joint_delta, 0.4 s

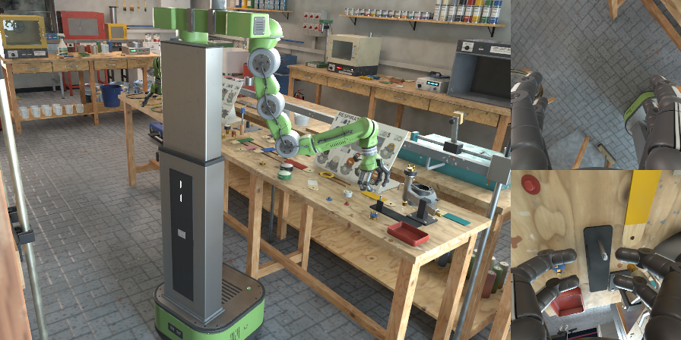R joints 63 12 4 98 137 121 91, 290 -630 905, 11 -26 -96, 95 -26 18, 41, tips 18 -28 131, 18 29 131, -18 29 131, -18 -29 131. L joints 72 -25 73 75 49 -132 97, 212 611 1028, 10 30 -95, 52 -83 -21, 126, tips 18 74 147, 18 -74 147, -18 -74 147, -18 74 147. Torso joints 784. Base. Camera -1242 -1201 1574, 74 57 -37, 62 -78 5

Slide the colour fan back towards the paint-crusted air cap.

R497593467363444425523481t500508500i500489500m500490500r500511500 L500501500499500500500500 B500500500
